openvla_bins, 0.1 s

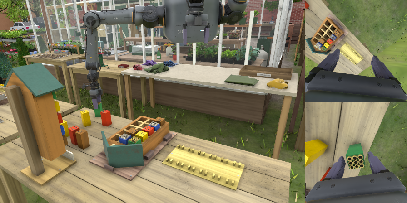R -390 23 1502, 5 93 37, 9 -38 92, 68. L 211 -296 1043, 5 92 38, 100 -6 3, 94. Base. Camera 657, -5 -92 -38

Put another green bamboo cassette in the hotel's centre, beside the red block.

128 128 128 128 128 128 77 128 128 128 128 128 128 255 128 128 128
